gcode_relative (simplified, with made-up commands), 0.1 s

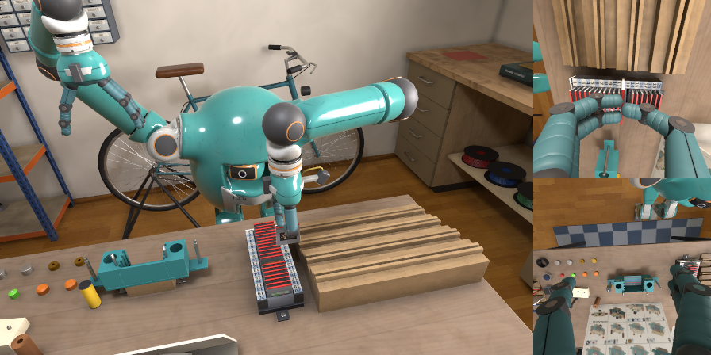R 311 -310 324, 0 0 -100, 0 100 0, 126, tips 0 -75 146, 12 74 147, -12 74 147. L 504 34 128, -1 0 -100, 100 -1 -1, 0, tips 0 8 129, 12 -7 130, -12 -7 130. Base. Camera 1010 -64 598, -83 11 -55, 17 98 -6

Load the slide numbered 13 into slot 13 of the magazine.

T2 G91 G1 X2.8 Y-9.2 Z-8.1
